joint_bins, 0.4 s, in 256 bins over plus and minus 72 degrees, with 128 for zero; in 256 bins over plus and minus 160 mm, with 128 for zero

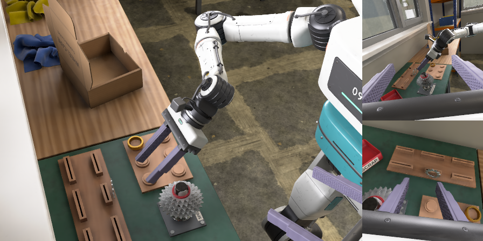R joints 66 47 -69 120 36 -82 -112, 568 -190 113, 71 0 -71, -1 -100 0, 60. L joints 16 50 13 130 -66 64 -29, 398 145 329, 35 -93 -14, -94 -35 -4, 128. Torso joints 310. Camera 819 542 1099, -29 -62 -73, -91 42 0

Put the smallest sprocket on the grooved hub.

124 121 125 113 118 127 138 120 128 128 128 128 128 128 128 255 128
